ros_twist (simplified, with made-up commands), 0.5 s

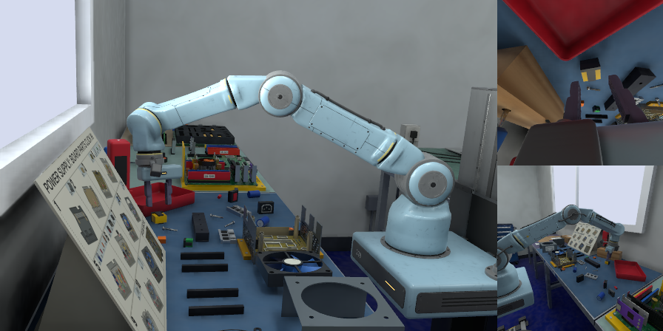R 711 -114 55, -5 14 -99, -92 -38 -1, 39. Base. Camera 693 1067 411, -18 -96 -21, -98 17 6

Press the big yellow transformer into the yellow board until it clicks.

twist: {linear: {x: -0.007, y: 0.015, z: 0.041}, angular: {x: -0.67, y: -0.29, z: -0.02}}
gripper: {position: 0.039}
cmd_vel: {linear: {x: 0.000, y: 0.000}, angular: {z: 0.000}}
